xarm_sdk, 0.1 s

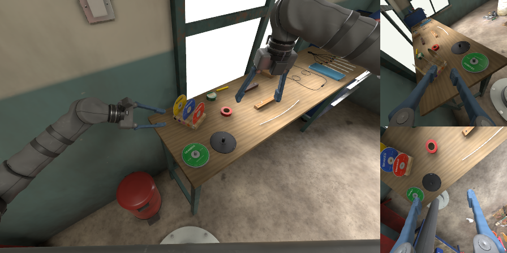R 521 -247 266, 0 0 -100, 0 -100 0, 124. L 533 108 154, 31 -82 -48, -87 -4 -49, 36. Camera 97 -1 622, 64 -1 -77, -2 -100 0
right.set_servo_cartesian([520.7, -247.2, 266.4, -179.9, 0.0, 0.0])
right.set_gripper_position(850)
left.set_servo_cartesian([533.0, 108.1, 154.2, -134.1, -46.5, -123.9])
left.set_gripper_position(249)

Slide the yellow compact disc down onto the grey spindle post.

right.set_servo_cartesian([520.8, -247.2, 266.4, -180.0, 0.0, 0.0])
left.set_servo_cartesian([567.3, 105.1, 117.9, -128.5, -62.1, -110.9])
